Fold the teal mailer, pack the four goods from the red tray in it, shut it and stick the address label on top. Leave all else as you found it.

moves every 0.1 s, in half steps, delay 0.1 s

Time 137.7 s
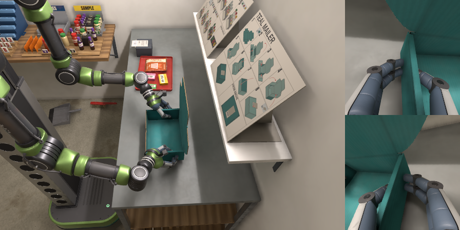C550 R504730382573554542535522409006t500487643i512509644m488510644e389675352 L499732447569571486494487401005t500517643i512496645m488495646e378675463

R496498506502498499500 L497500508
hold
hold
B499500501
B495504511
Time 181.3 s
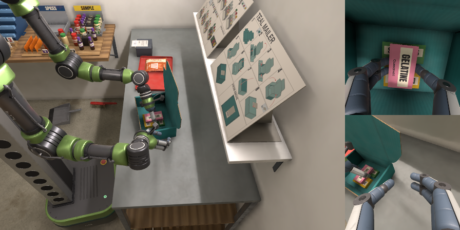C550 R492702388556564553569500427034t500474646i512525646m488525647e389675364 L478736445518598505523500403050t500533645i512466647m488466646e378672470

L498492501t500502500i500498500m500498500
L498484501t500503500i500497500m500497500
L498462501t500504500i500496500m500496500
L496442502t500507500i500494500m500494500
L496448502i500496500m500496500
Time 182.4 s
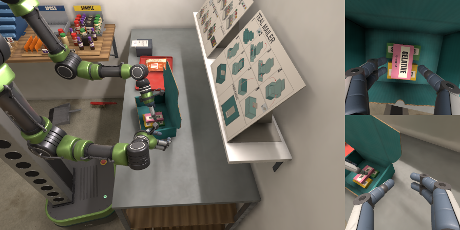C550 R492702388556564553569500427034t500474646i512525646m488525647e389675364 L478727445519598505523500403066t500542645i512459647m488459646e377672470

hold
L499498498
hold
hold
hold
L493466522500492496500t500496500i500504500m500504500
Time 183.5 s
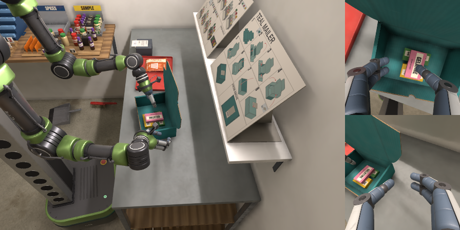C550 R492702388556564553569500427034t500474646i512525646m488525647e389675364 L475718461522597509541499409055t500536645i512465647m488465647e371674473

L478496646500448500500i500503500m500502500
L480496645501446502500i500502500m500502500
L482500644503448501500t500497499i500503499m500503499
L486504644503450501500t500499500i500501500m500501500
L493508640504454500500
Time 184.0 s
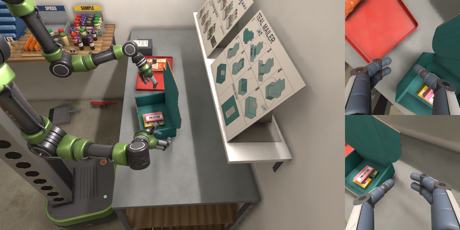C550 R492702388556564553569500427034t500474646i512525646m488525647e389675363 L472717493516597516573499432046t500532645i512469647m488469646e366674476

L501512639504456498500
L507516636504458498500t500501500
L510520634502460499500
L510520634503460501500
L510520634504460500500
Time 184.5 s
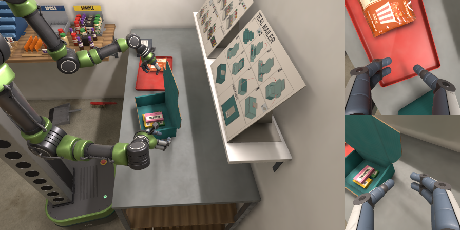C550 R492702388556564553569500427034t500474646i512525646m488525647e389675363 L472721524510597522592500460047t500532645i512469647m488469647e372673481

L510518634504460500500
L510520634504460500500
L510520634504460498500
L509522628504462498500
L506532596504472498500
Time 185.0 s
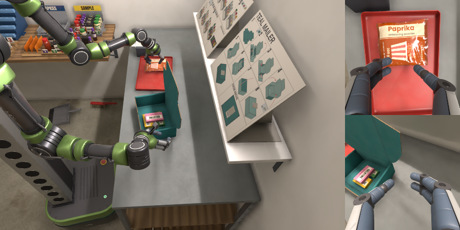C550 R492702388556564553569500427034t500474646i512525646m488525647e389675364 L475726554502597526599500490047t500532645i512469647m488469647e383669492

L503540559502482499500
L501534524
hold
hold
hold
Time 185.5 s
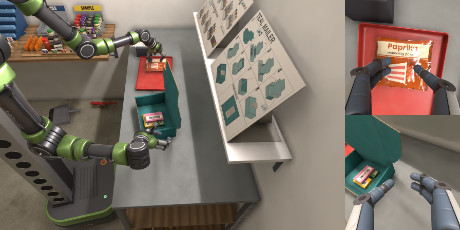C550 R492702388556564553569500427034t500474646i512525646m488525647e389675364 L476732565500596526600500500047t500532645i512469647m488469647e389665499

hold
L497498499
L497508499
L496524497497498499500
L495536496496496500500
L495540496
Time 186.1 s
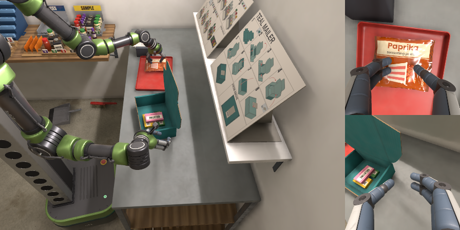C550 R492702388556564553569500427034t500474646i512525646m488525647e389675364 L476734564500597526600500501047t500532645i512469647m488469647e389664499

L496532497
hold
hold
hold
Lt500500501
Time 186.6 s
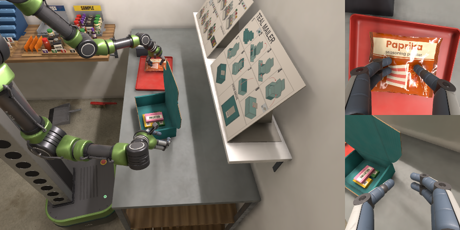C550 R492702388556564553569500427034t500474646i512525646m488525647e389675364 L476739564500597525600500502046t500532645i512469647m488469646e391663500

hold
Lm500500501
hold
Lt500496500i500504500m500502501
Lt500495500i500505500m500504501
Lt500494500i500505500m500505500
Lt500494500i500506500m500505500
Lt500499500m500505500
Li500506499m500505500
Li500507499m500505500
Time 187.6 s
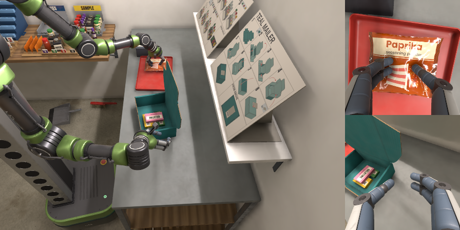C550 R492702388556564553569500427034t500474646i512525646m488525647e389675363 L476739564499597525600500502041t500529646i512472647m488471647e391663500

Lm500505500
Lm500505500
Li500506500m500505500
Lm500506500
Li500507499
Li500508499m500506499
Lm500501499
Lt500498499i500507499
Li500506500
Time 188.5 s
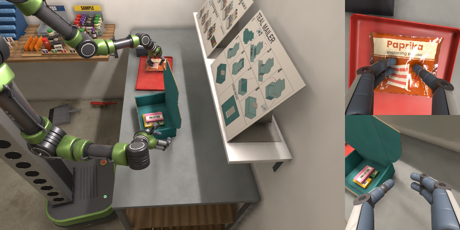C550 R492702388556564553569500427034t500474646i512525646m488525647e389675363 L475739564499597525600500502037t500531646i512480647m488474647e391663500

Lm500501500
Lt500499500i500506500m500500501
Li500507499
Lt500499500i500508499
Lt500499500i500508499
Lt500490497i500510496m500508498
Lt500478493i500518492m500516495
Lt500469488i500525487m500523492
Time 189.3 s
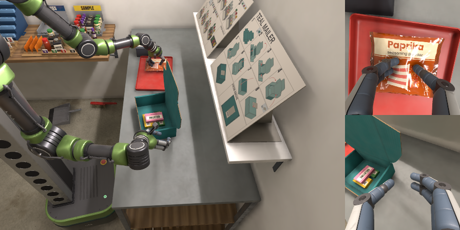C550 R492702388556564553569500427034t500474646i512525646m488525647e389675363 L475739564499597525600500502033t500530645i512485648m488474646e391664500

Li500523489
Lt500478491i500522490m500514496
Li500520491m500512497
Lt500484494i500519491m500512497
L498502496t500484494i500519491m500512496
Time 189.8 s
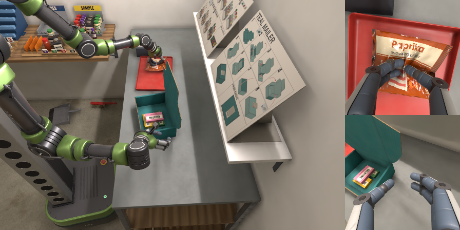C550 R492702388556564553569500427034t500474646i512525646m488525647e389675364 L475739564500597525600500502004t500513640i512495644m488489642e391664500

L498484496i500519491m500512496
L498464496t500484493i500520491m500512496
L499446498t500483492i500520490m500512495
L498436501i500520490m500511496
L497438499t500484492i500520489m500511495
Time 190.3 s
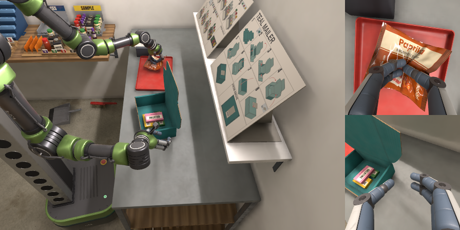C550 R492702388556564553569500427034t500474646i512525646m488525647e389675363 L476733564500597525600500502000t500509640i512499645m488494642e389664499

L496450497m500511496
L499468498t500485493
Lt500485493i500519490
L500492500m500510495
Lt500484492m500511495
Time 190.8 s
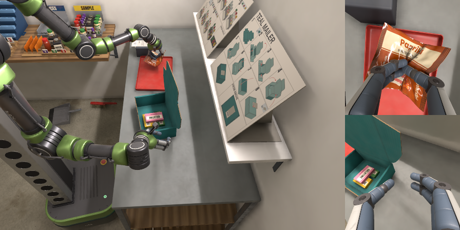C550 R492702388556564553569500427034t500474646i512525646m488525647e389675364 L476726564500597525600500502000t500507640i512502645m488496643e388665498

Lt500483491i500519489m500511494
Lm500511494
Lm500511494
Lt500483491
hold
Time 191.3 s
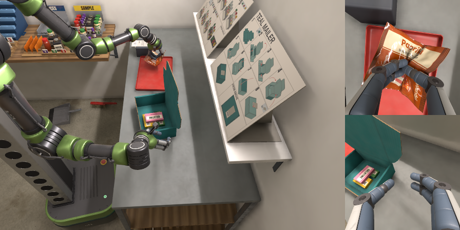C550 R492702388556564553569500427034t500474646i512525646m488525647e389675364 L475725564499597525600500502000t500507641i512502645m488497643e388665498

Lm500511494
hold
hold
hold
hold
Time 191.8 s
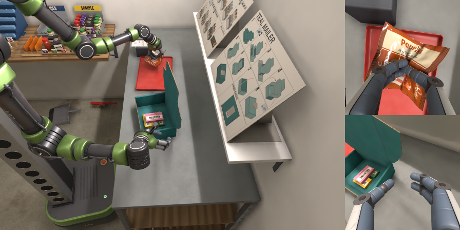C550 R492702388556564553569500427034t500474646i512525646m488525647e389675364 L475726564499597525600500502000t500507641i512502645m488497643e388665498

Lm500512494
hold
Lt500482490
hold
hold
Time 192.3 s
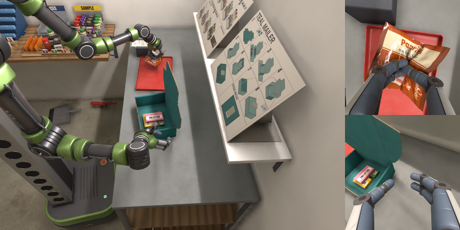C550 R492702388556564553569500427034t500474646i512525646m488525647e389675364 L475726564499597525600500502000t500507641i512502645m488498643e388665498

hold
hold
hold
hold
hold
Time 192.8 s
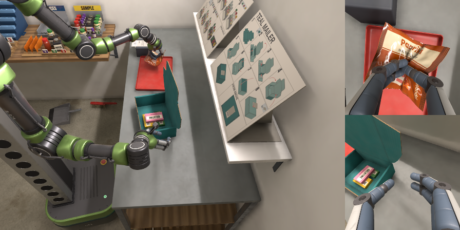C550 R492702388556564553569500427034t500474646i512525646m488525647e389675364 L475726564499597525600500502000t500507641i512502645m488498643e388665498

hold
hold
hold
hold
hold
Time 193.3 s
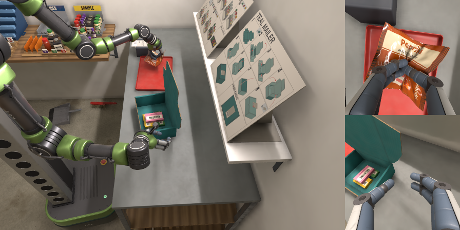C550 R492702388556564553569500427034t500474646i512525646m488525647e389675364 L475726564499597525600500502000t500507641i512502645m488498643e388665498

hold
hold
hold
hold
Lm500512493
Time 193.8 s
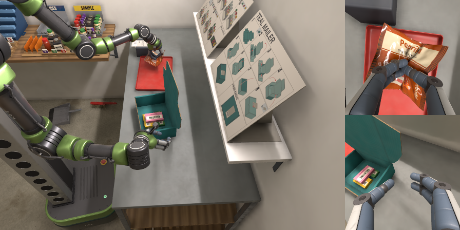C550 R492702388556564553569500427034t500474646i512525646m488525647e389675364 L475726564499597525600500502000t500506641i512502645m488498643e388665498

hold
hold
hold
hold
hold
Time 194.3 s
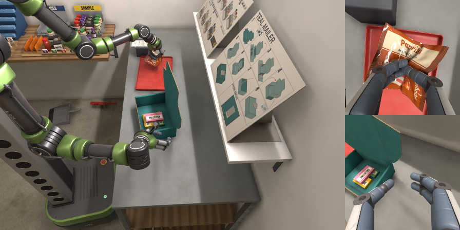C550 R492702388556564553569500427034t500474646i512525646m488525647e389675364 L475726564499597525600500502000t500506641i512502645m488498643e388665498

hold
hold
hold
hold
hold
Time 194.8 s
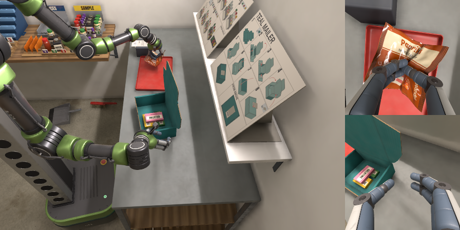C550 R492702388556564553569500427034t500474646i512525646m488525647e389675364 L475726564499597525600500502000t500506641i512502645m488498643e388665498

hold
hold
hold
hold
hold
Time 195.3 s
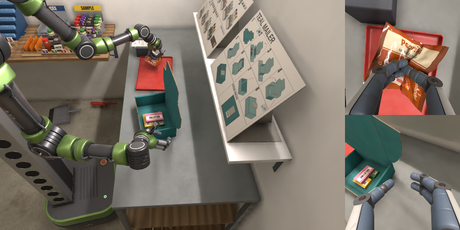C550 R492702388556564553569500427034t500474646i512525646m488525647e389675364 L475726564499597525600500502000t500506641i512502645m488498643e388665498

hold
hold
hold
hold
hold
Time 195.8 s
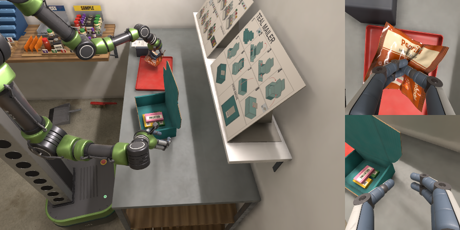C550 R492702388556564553569500427034t500474646i512525646m488525647e389675364 L475726564499597525600500502000t500506641i512502645m488498643e388665498

hold
hold
hold
hold
hold
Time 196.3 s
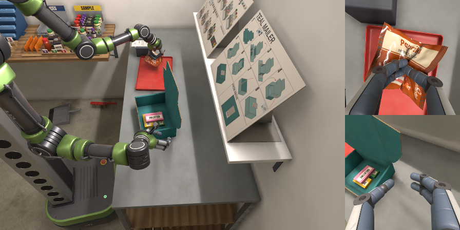C550 R492702388556564553569500427034t500474646i512525646m488525647e389675364 L475726564499597525600500502000t500506641i512502646m488498643e388665498

hold
Lt500482490
hold
hold
hold
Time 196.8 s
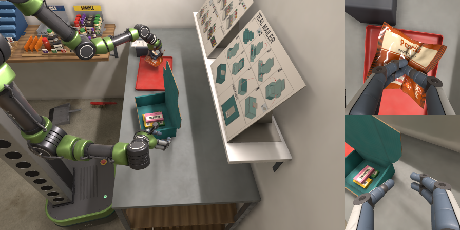C550 R492702388556564553569500427034t500474646i512525646m488525647e389675364 L475726564499597525600500502000t500506642i512502646m488498643e388665498

hold
hold
hold
hold
hold
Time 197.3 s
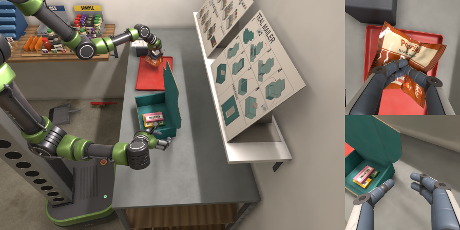C550 R492702388556564553569500427034t500474646i512525646m488525647e389675364 L475726564499597525600500502000t500506642i512502646m488498643e388665498

Lm500512493
hold
hold
Lt500481489
hold
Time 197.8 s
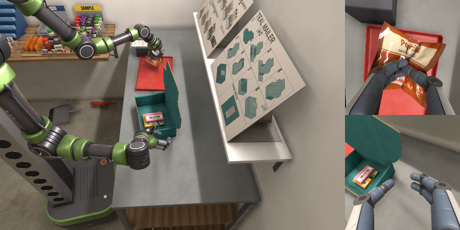C550 R492702388556564553569500427034t500474646i512525646m488525647e389675364 L475726564499597525600500502000t500507642i512502646m488499643e388665498

hold
L493490470500512500500
L485480431498528501500
L478470396498540501500
L474466383498546501500
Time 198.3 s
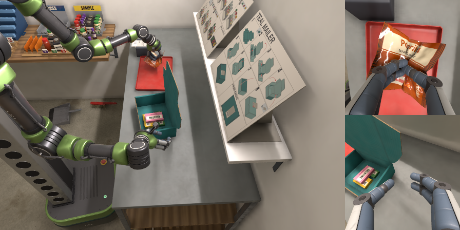C550 R492702388556564553569500427034t500474646i512525646m488525647e389675364 L474724557501597524600500492000t500507642i512502646m488499643e386667496

L475464380498548501500
L476466382496548502500
L476468382496548500500
L476468382496546500500
L477468381496546502500
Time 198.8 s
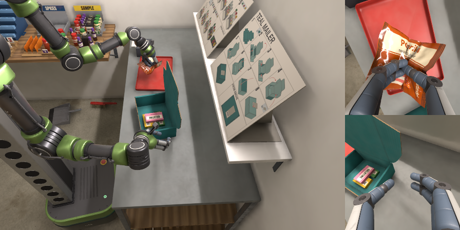C550 R492702388556564553569500427034t500474646i512525646m488525647e389675364 L469717531509597521591500458000t500507642i512502646m488499643e375672485

L479468380496546502500
L484472380496544502500
L492478378497540499500
L503484379497534499500
L512488379499528498500
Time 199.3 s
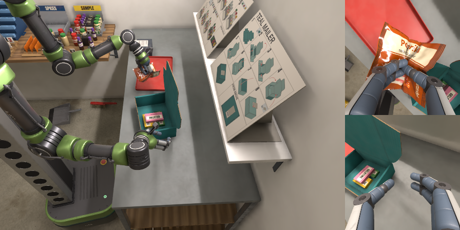C550 R492702388556564553569500427034t500474646i512525646m488525647e389675364 L466711505515598516572500431000t500507642i512502646m488499643e367674478

L519494380500524500500
L524496380500522500500
L526498379499520498500
L524498380499520498500
L524498380499520498500
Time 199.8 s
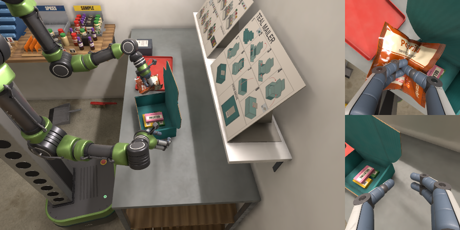C550 R492702388556564553569500427034t500474646i512525646m488525647e389675364 L471710478518598513558500419000t500507642i512502646m488499643e367674475

L525496382499520498500
L525500382501518497500
L526506383499518498500
L523526405498516501500
L517550437496512505500
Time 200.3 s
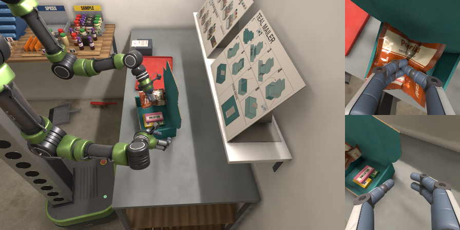C550 R492702388556564553569500427034t500474646i512525646m488525647e389675364 L477711452520597511546500411000t500507642i512502646m488499643e373673471

L510570468495506507500
L505580488495502507500
L504570498496500505500
L499552503
L498530501498500501500
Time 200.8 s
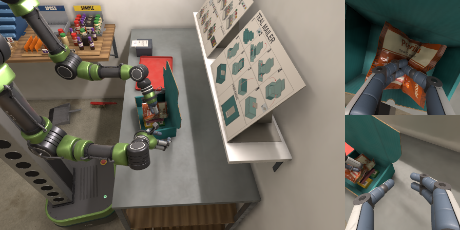C550 R492702388556564553569500427034t500474646i512525646m488525647e389675364 L480727445516598508543500410000t500506642i512502645m488498643e378672470

L496512502
hold
hold
hold
hold
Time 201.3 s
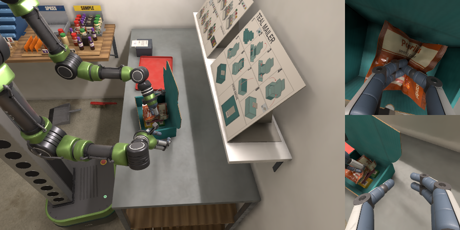C550 R492702388556564553569500427034t500474646i512525646m488525647e389675364 L480729445516598507543500410000t500506642i512502646m488498643e378672470

hold
hold
hold
hold
hold
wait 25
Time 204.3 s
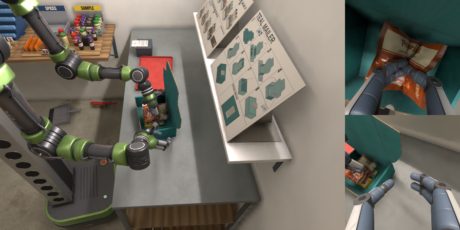C550 R492702388556564553569500427034t500474646i512525646m488525647e389675363 L480729445516598507543500410000t500506642i512502646m488499643e378672470

hold
hold
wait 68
L498498501500500500500
hold
hold
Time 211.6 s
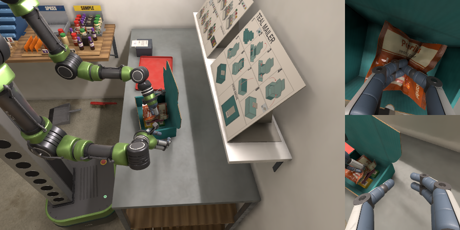C550 R492702388556564553569500427034t500474646i512525646m488525647e389675363 L480729445516598507543500410000t500506642i512502645m488499643e378672470

hold
L498498501
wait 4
Lt500484491i500515490m500509495
Lt500498498i500499497m500496500
Lt500514503i500480501m500482503
Lt500520503i500474501m500478503
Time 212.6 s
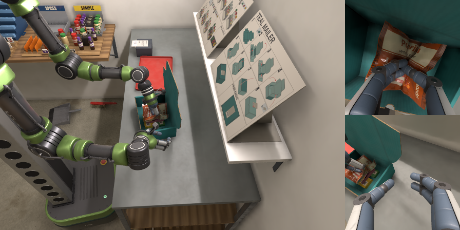C550 R492702388556564553569500427034t500474646i512525646m488525647e389675363 L480728445516598507543500410000t500506642i512501645m488497643e378672470

Lt500519503i500476500m500479502
Lt500514501i500485498m500484501
Lt500510501i500494500m500492501
Li500500501m500499500
Lt500495499i500504500m500505499
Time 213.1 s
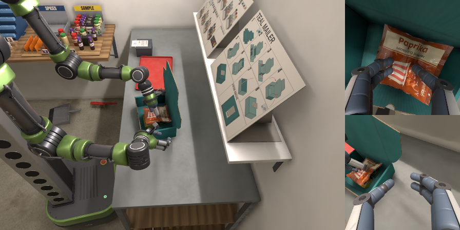C550 R492702388556564553569500427034t500474646i512525646m488525647e389675364 L480729446516598507543500410041t500530646i512472646m488472647e378672470

Lt500482495i500512497m500512497
L496484500t500472490i500518494m500519494
L493460499t500475490i500517494m500518494
L488434504499502498500t500488496i500510498m500511498
L487420514500506496500t500500502i500501501m500503501
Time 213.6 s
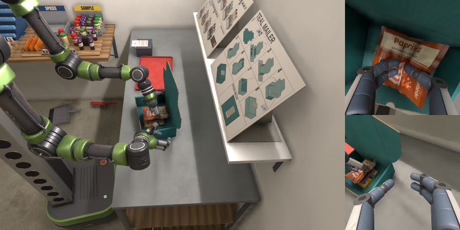C550 R492702388556564553569500427034t500474646i512525646m488525647e389675364 L480726445516598507543500410004t500509639i512488642m488487643e378672470

L481424541499518485500t500521509i500486505m500486505
L474440581499536471500t500527508i500484504m500483504
L464458615498550461500t500526505i500487503m500486503
L462468632497558454500t500518502
L462474636498560452500i500497501
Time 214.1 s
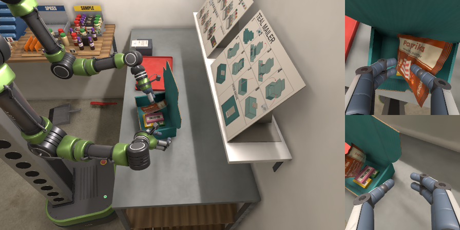C550 R492702388556564553569500427034t500474646i512525646m488525647e389675364 L476712457531595502525494403034t500529646i512478646m488478646e369674473

L465476634497560450500t500503500
R517500511502494499500 L481476629497560450500t500498500
R553500534501480497500 L505478623498560452500t500495499
R584498554503468496500 L541478611499556453500t500493499
R599498566503462496500 L577482593500550460500t500492499
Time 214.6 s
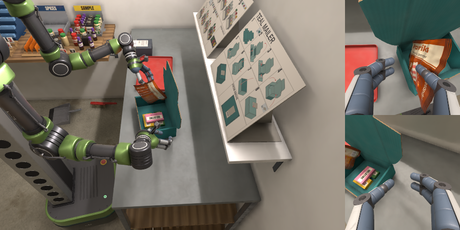C550 R495702390554564555572500430034t500474646i512525646m488525647e393674363 L471706485559578478476491403045t500537647i512475647m488476646e365675478

R584498567504468498500 L592486561499540467500t500491499
R550496562502478499500 L580488524500528478500t500491499
R515496555 L553490489500518487500t500491499
R492496551501496497500 L529490465501508493500t500492498
R489496539 L513494460
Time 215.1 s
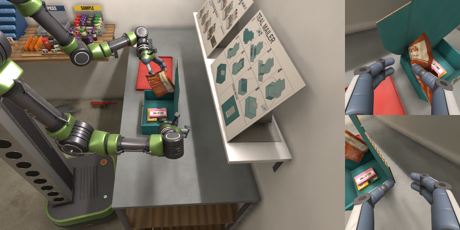C550 R511703404541562567585500447034t500474646i512525646m488525647e415668363 L488704497566563459448499415036t500528646i512475647m488476646e384668491

R491498522 L506496472
hold
hold
hold
Lt500499500
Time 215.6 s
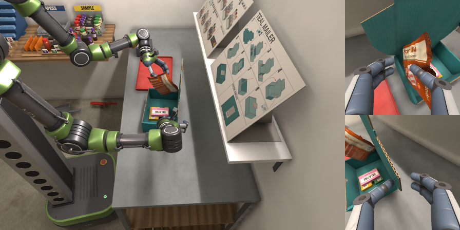C550 R509702410542561567585500447034t500474646i512525646m488525647e414668365 L490703491567562458447500415032t500524645i512475647m488476646e385668490

hold
Lt500500501
R496498497
hold
Lt500500499
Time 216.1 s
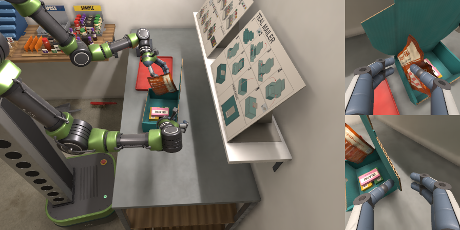C550 R509702409542561567585500447034t500474646i512525646m488525647e414668365 L490703491567562458447500415033t500525646i512475647m488476646e385668490

Lt500500499
hold
hold
hold
hold
